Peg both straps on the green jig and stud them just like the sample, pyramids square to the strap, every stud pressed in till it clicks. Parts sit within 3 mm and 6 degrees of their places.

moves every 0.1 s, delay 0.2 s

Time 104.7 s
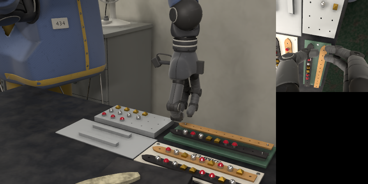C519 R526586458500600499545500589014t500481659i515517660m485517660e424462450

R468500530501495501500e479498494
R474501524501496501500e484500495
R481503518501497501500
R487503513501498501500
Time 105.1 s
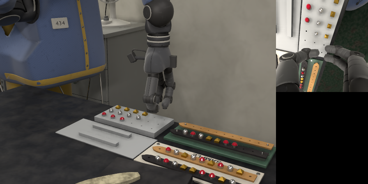C519 R511586471501600500538500593014t500481659i515517660m485517660e413460447

R492503509
R495503506500499500500
hold
hold
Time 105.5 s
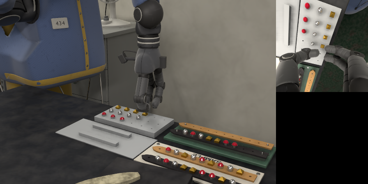C519 R505588476500600500536500593014t500481659i515517660m485517660e409460446

R500499501
hold
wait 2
R500502502
R500505502
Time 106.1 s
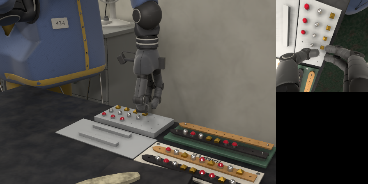C519 R505589476500600500535500594014t500481659i515517660m485517660e409461445

R500507501
R500507501
R500504501
hold
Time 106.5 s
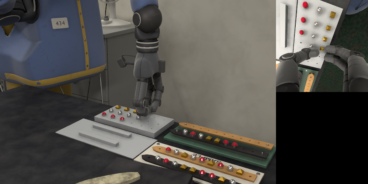C519 R505591476500600500535500594014t500481659i515517660m485517660e409462445

hold
Rt500504500i500495500m500495500
hold
Rt500504500i500495500m500495500
Rt500504500i500494500m500495500
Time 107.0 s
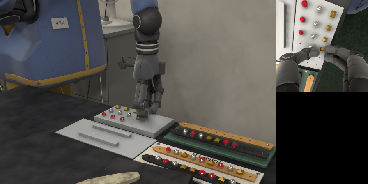C519 R505592476500600500535500594010t500483659i515515661m485515660e410463445

Rt500504500i500494500m500495500
Rt500500499i500499499m500499499
Rt500501498i500497497m500500499
Rm500500499
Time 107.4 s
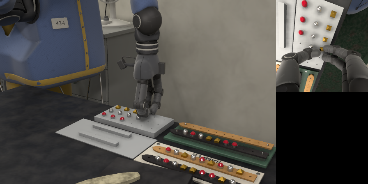C519 R505592476500600500535500594003t500485660i515512662m485509660e410463445

Rt500503498i500496498m500499499
hold
hold
R500495501t500503499m500499500
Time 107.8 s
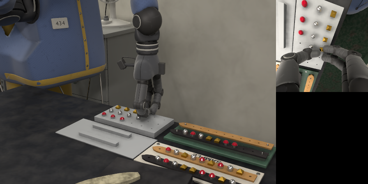C519 R505592476500600500535500594003t500485659i515512661m485509659e410463445

R500491501
R501487501e498493503
R503485499
R508485494500501501500
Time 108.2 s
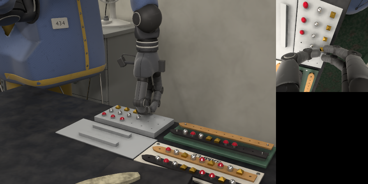C519 R505590476500600500535500594002t500485659i515512661m485508659e409462445

R514488487500502501500
R523494478500503500500
R530498472500504500500e519505503
R533499469500505500500e524505505
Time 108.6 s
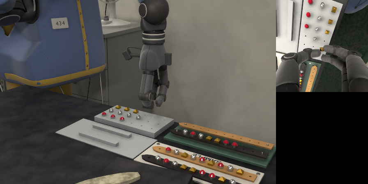C519 R510585472500600500537500593002t500485659i515512661m485508659e411459447

R533499469499505500500e525507505
R533499468499505499500e526509505
R533498469499505499500e527510506
R533498469499504499500e529510508
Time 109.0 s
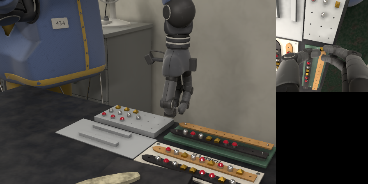C519 R525585457499600501544499590002t500485659i515512661m485508659e421461449

R533499469499504500500e531511509
R533499468499505500500e534514510
R533499469499505499500e535514512
R533499469499505499500
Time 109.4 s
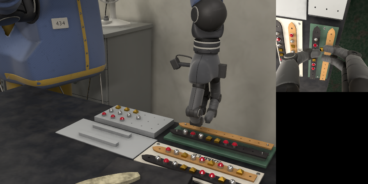C519 R540585442499600501550499587002t500485659i515512661m485508659e433465453

R533498469498505499500
R528500474498504499500
R521500481499503500500
R514501487499502500500
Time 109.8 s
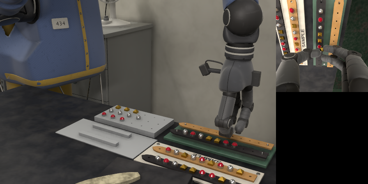C519 R554585428500600501556499583002t500485659i515512661m485508659e449471459

R510501492
R506502495
R503501497499501499500
hold
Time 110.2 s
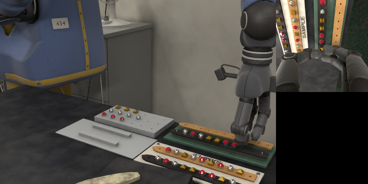C519 R560586422499600501558500582002t500485659i515512661m485508659e459476464

R500499501499500500500
hold
hold
hold
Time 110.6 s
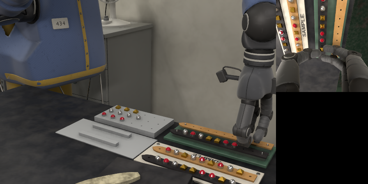C519 R561586421500600500558500581002t500485659i515512661m485508659e460477464

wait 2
R499501502500502500500
R497504503500504500500
R497504502
R499503501
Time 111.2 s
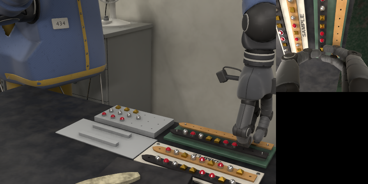C519 R561587421500600500559500580002t500485659i515512661m485508659e460477464

R500503501
R500503502
R499501501
R499500501t500502499i500495497
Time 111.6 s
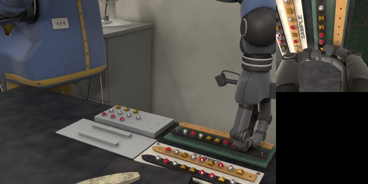C519 R561589421500600500561500579002t500485659i515512661m485508659e459479463

hold
hold
R500499501
hold
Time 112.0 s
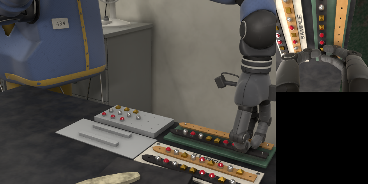C519 R560590421500600500561500579002t500485659i515512661m485508659e459479462

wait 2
Rt500501500i500497499
Rt500499500i500499500
Rt500498500i500502500m500502500
Rt500497500i500503500m500503500
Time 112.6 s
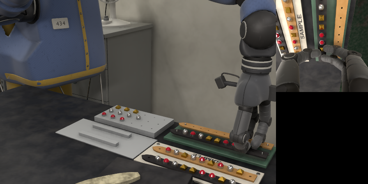C519 R560590421500600500561500579002t500485659i515512661m485508659e459479462

Rt500496500i500505500m500505500
Rm500507501
Rt500499500i500503500
Ri500501499
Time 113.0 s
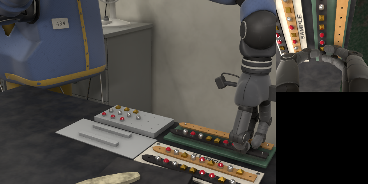C519 R560590421500600500561500579008t500482659i515515661m485511659e459479462

hold
Rm500501500
R500496502
R500493502
R500491506
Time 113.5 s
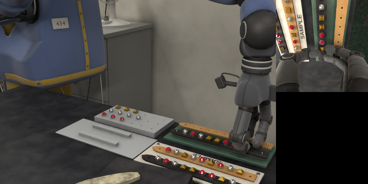C519 R560590421500600500561500579013t500481659i515517660m485516660e459479462

R501493511t500500499e503497504
R501497511
R500502508
R498509501
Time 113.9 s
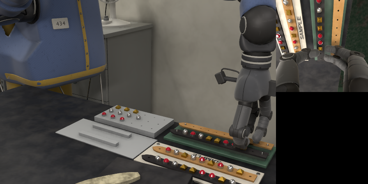C519 R561588423500600500561500579013t500481659i515517660m485517660e459477463

R496516496
R496515496t500499502
R497512499t500496505
Rt500493508
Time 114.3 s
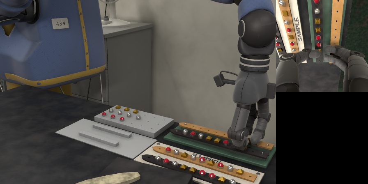C519 R560590424500600500561500579011t500484655i515517660m485517660e458478462

R500509501t500491509
Rt500490511
R501502503t500488512
R504492507t500487513
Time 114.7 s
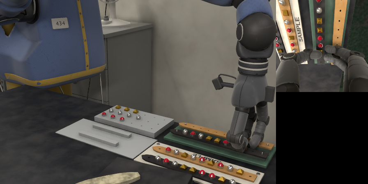C519 R560592423500600500561500579007t500488651i515517660m485517660e458479462

R503486509t500486513
R499486507t500488510
R491489507
R485493512500498500500t500504497
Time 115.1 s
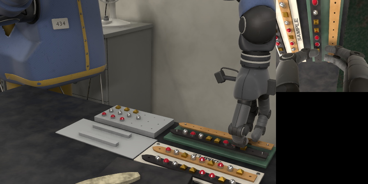C519 R561588426500600500561500579018t500477664i515517660m485517660e458477463

R476496518500497500500t500508493e476489487
R467498525500495500500t500508493e466486483
R460498530501494500500t500505496e461488481
R458499531501494500500t500502498e461491483
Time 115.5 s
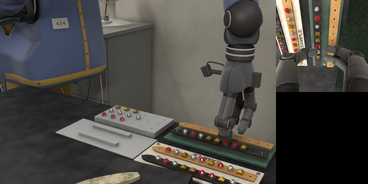C519 R552586432500600499559500581016t500478662i515517660m485517660e450472459

R459498530501494500500
R460498530501494501500
R458499531501494501500
R458499531501494501500e468494490
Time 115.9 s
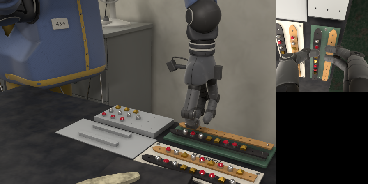C519 R534586445501600499551500586013t500481659i515517660m485517660e430465451

R459498530501494501500e470493493
R459499531500493501500e470495493
R463500528501494501500e473499493
R470501522501496501500e480501494
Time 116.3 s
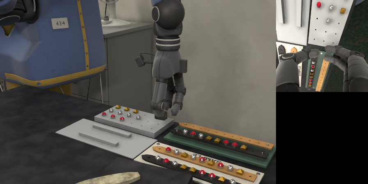C519 R517586457501600499543500590013t500481659i515517660m485517660e414462447

R478503517501497501500e487502496
R485504512501498501500
R490505508
R494504505500499501500
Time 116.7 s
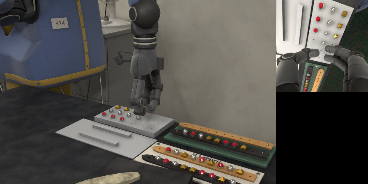C519 R503587468501600500536500593013t500481659i515517660m485517660e404460444

R497502504
hold
hold
hold
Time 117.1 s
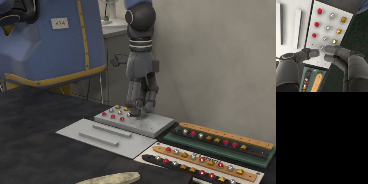C519 R500589469500600500535500594013t500481659i515517660m485517660e403461444

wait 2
R499501501
R499504501
R500506501
R500506501
R500503501
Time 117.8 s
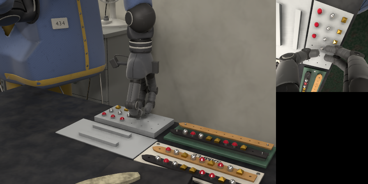C519 R500590469500600500535500594013t500481659i515517660m485517660e403462444

hold
Rt500504500i500496500m500496500
Rt500505500i500495500m500495500
Ri500495500
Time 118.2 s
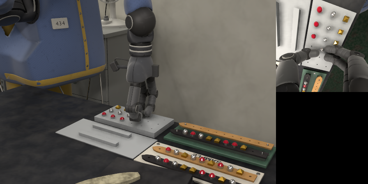C519 R500592469500600500535500594013t500481659i515517660m485517660e404463443

Rt500504500i500495500m500495500
Rt500504500i500495500m500495500
Rt500499500i500499500m500495500
Rt500500499i500498499m500500499
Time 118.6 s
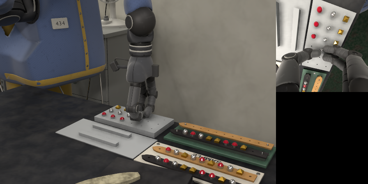C519 R500592469500600500535500594004t500486659i515512660m485512660e403463443

Rt500502498i500497498m500501499
Ri500498498
Rt500503499i500497499m500499500
Ri500497498
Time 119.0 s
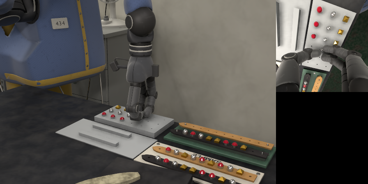C519 R500592469500600500535500594002t500486659i515512661m485509659e403463443

hold
Ri500496498
hold
R500495501
R500491501
R501486501
R503484499
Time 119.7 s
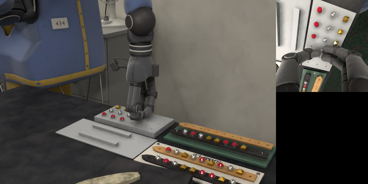C519 R500591469500600500535500594001t500486659i515512661m485508659e403463443

R509487494500501500500
R517491488500502500500e510496504
R528495480500503500500
R536497474500504500500
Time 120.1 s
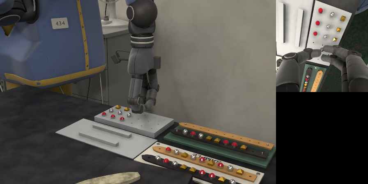C519 R502586468500600500536500593001t500486659i515512661m485508659e403461444

R538499471500505500500
R538498471499505500500e532506507
R538498471499504500500e534506509
R539498472499504499500e535509509
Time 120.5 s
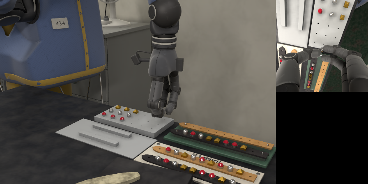C519 R517585456499600501541499591001t500486659i515512661m485508659e414462446

R539499471499505499500e536511510
R539499470499505499500e538512512
R539498471499505499500
R539499472498505499500
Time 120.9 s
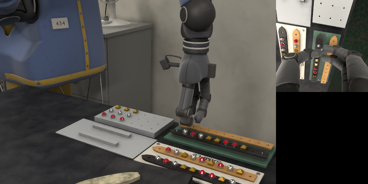C519 R534585443499600501548499588001t500486659i515512661m485508659e430465451

R539499472498504499500
R537499473499504500500
R531499477499504499500
R525501482498503499500e535518519
